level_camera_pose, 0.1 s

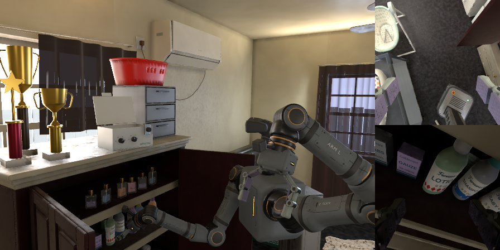R -311 664 1341, -66 58 49, 35 -34 87, 91. L 176 262 642, -34 90 -27, -65 -2 76, 106. Camera 762, 0 11 99, 100 -1 0
R422666585434558549535466587091 L544566410466590473435498576106

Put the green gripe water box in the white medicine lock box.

R423665589430548553541467585091
